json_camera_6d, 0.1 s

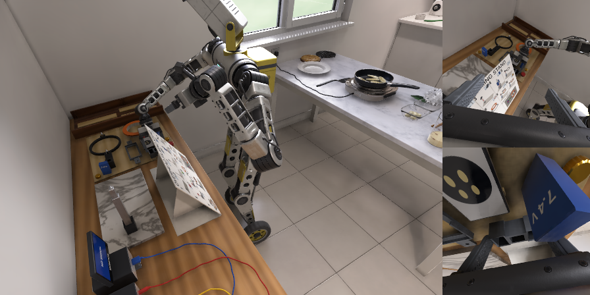R -352 -3 1299, 32 94 13, 87 -35 35, 88. L -138 -160 837, -56 13 82, 63 -58 52, 110. Base. Camera 849, -5 -77 -64
{"right": {"position": [-0.352, -0.003, 1.299], "rotation": [-0.371, 0.002, 0.929, 0.871, -0.347, 0.349], "gripper": 0.088}, "left": {"position": [-0.138, -0.160, 0.837], "rotation": [-0.541, -0.807, -0.238, 0.630, -0.576, 0.521], "gripper": 0.110}, "base": [0.000, 0.000, 0.000]}

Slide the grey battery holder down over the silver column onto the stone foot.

{"right": {"position": [-0.352, -0.004, 1.299], "rotation": [-0.371, 0.001, 0.929, 0.871, -0.348, 0.348], "gripper": 0.078}, "left": {"position": [-0.138, -0.160, 0.837], "rotation": [-0.541, -0.807, -0.238, 0.630, -0.576, 0.521], "gripper": 0.110}, "base": [0.000, 0.000, 0.000]}
